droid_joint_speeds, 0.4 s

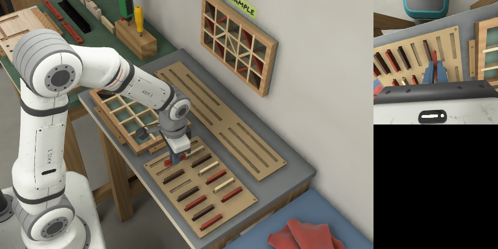R joints -17 10 130 -1 40 11, 417 110 61, 0 -1 -100, -11 99 -1, 7. Torso joints 480. Camera 195 -602 1049, 23 62 -75, 94 -34 0

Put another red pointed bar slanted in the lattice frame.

[-0.51, 0.19, -0.28, 0.00, 0.08, 0.89, 1.00, 0.000]
